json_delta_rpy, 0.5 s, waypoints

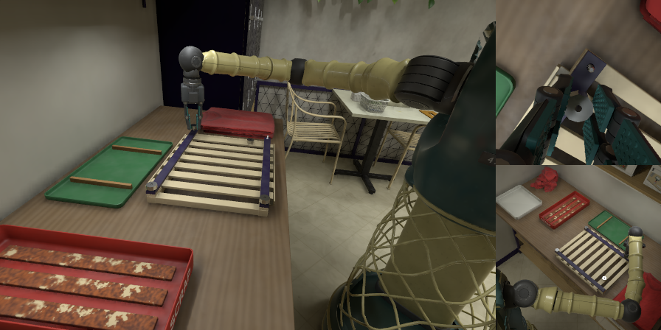R 444 -867 86, 0 0 -100, -87 49 1, 23. Base. Camera 971 -38 457, -62 -61 -49, -73 68 8

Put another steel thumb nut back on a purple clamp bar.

{"arm": {"position": {"x": -10.4, "y": -13.1, "z": 2.7}, "rotation": {"roll": -0.2, "pitch": 0.2, "yaw": -1.1}, "grip": 0.15}, "base": {"forward": 0.1, "left": 0.0, "turn_left": 0.0}}
